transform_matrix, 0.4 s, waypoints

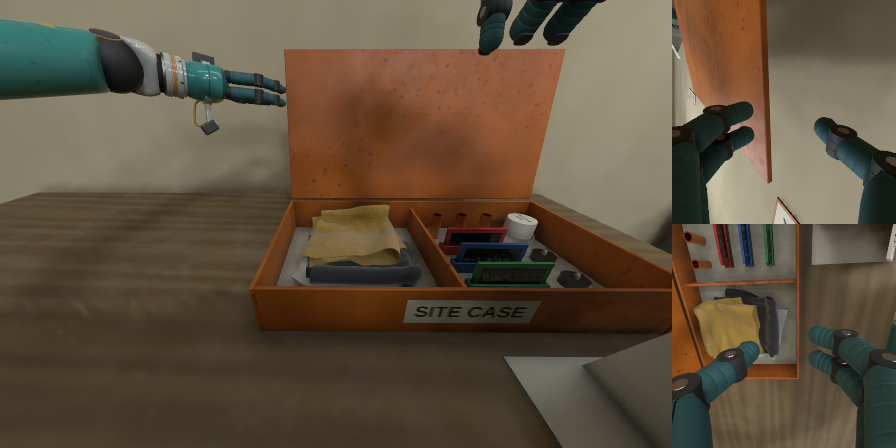R 419 -134 322, 6 0 -100, -100 0 -6, 41, tips 0 -29 146, 12 28 146, -12 29 147. L 726 133 278, 57 -80 -18, 79 60 -12, 50, tips 0 34 145, 12 -33 146, -12 -33 147. Base. Head 0 28. Camera 199 0 269, 88 0 -47, 0 -100 0
right matrix: 0.004 -0.998 0.059 0.419 -1.000 -0.004 0.004 -0.134 -0.004 -0.059 -0.998 0.322; gripper: 0.041; thumb: 0.000 -0.029 0.146; index: 0.012 0.028 0.146; middle: -0.012 0.029 0.147
left matrix: -0.199 0.794 0.574 0.726 0.072 0.596 -0.800 0.133 -0.977 -0.118 -0.176 0.278; gripper: 0.050; thumb: 0.000 0.034 0.145; index: 0.012 -0.033 0.146; middle: -0.012 -0.033 0.147
base: 0.000 0.000 0.000
head: 0.001 0.489

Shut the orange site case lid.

right thumb: 0.000 -0.029 0.145; middle: -0.012 0.029 0.146
left matrix: -0.199 0.794 0.574 0.726 0.071 0.596 -0.800 0.085 -0.977 -0.119 -0.175 0.278; gripper: 0.047; thumb: 0.000 0.033 0.145; index: 0.012 -0.031 0.146; middle: -0.012 -0.031 0.147
